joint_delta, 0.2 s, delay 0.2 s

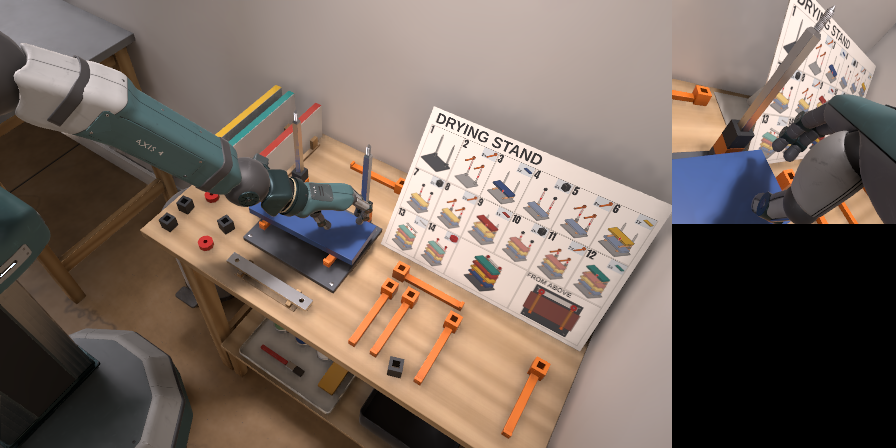R joints -48 48 92 -11 8, 513 530 118, 11 25 -96, 73 64 24, 46, tips 15 16 124, 24 77 126, 7 77 125. Torso joints 612. Base. Camera 825 22 874, -33 51 -79, 84 55 1

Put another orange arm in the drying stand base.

R500499501500500499t500500500i500501500m500501500 B614500499
